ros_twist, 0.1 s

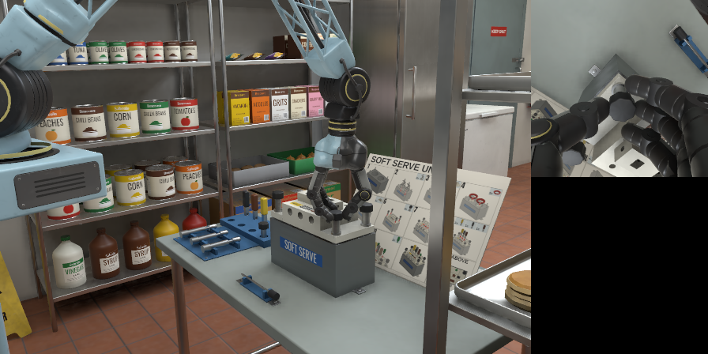R 626 -298 202, 1 6 -100, -47 88 5, 25, tips 0 -22 174, 30 14 175, 0 26 178, -30 14 174. Base. Camera -203 -892 527, 69 68 -23, 70 -72 -3

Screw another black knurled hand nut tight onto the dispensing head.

twist: {linear: {x: -0.001, y: 0.007, z: -0.003}, angular: {x: 0.01, y: 0.00, z: -1.69}}
gripper: {position: 0.010}
thumb: {thumb_x: 0.000, thumb_y: 0.011, thumb_z: -0.002}
index: {index_x: 0.000, index_y: -0.020, index_z: -0.005}
middle: {middle_x: 0.000, middle_y: -0.021, middle_z: -0.012}
ring: {ring_x: 0.000, ring_y: -0.024, ring_z: -0.005}
cmd_vel: {linear: {x: 0.000, y: 0.000}, angular: {z: 0.00}}
